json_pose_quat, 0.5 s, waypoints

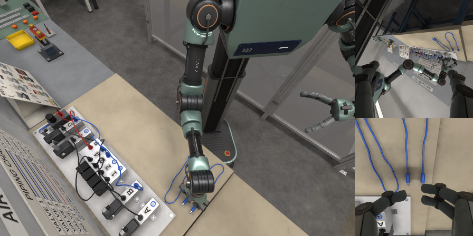R 545 -306 920, 7 -5 -100, 72 69 1, 24, tips 0 -21 130, 12 20 130, -12 20 131. L 302 188 1131, -23 -91 -35, 93 -10 -36, 126, tips 0 75 145, 12 -74 147, -12 -74 147. Base. Camera 653 -400 1780, -50 8 -86, 12 99 2
{"right": {"position": [0.545, -0.306, 0.920], "rotation": [0.041, 0.392, 0.919, -0.010], "gripper": 0.024, "thumb": [0.000, -0.021, 0.130], "index": [0.012, 0.020, 0.130], "middle": [-0.012, 0.020, 0.131]}, "left": {"position": [0.302, 0.188, 1.131], "rotation": [0.255, 0.535, 0.621, -0.512], "gripper": 0.126, "thumb": [0.000, 0.075, 0.145], "index": [0.012, -0.074, 0.147], "middle": [-0.012, -0.074, 0.147]}, "base": [0.000, 0.000, 0.000]}

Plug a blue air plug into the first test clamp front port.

{"right": {"position": [0.545, -0.332, 0.872], "rotation": [0.039, 0.397, 0.917, -0.001], "middle": [-0.012, 0.021, 0.131]}, "left": {"rotation": [0.255, 0.535, 0.621, -0.513]}}
